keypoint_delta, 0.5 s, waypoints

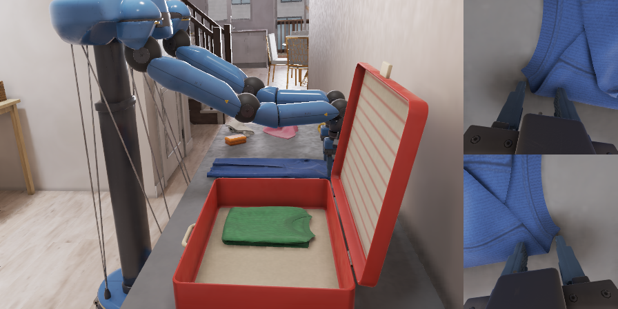R 348 551 1370, -1 100 0, 99 1 -12, 44. L 369 551 1528, 0 100 0, -99 0 12, 44. Base. Camera 574, -1 32 95, 100 4 0

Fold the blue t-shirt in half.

R499504501502501498502499498 L500504500500500500500500500 B500500500
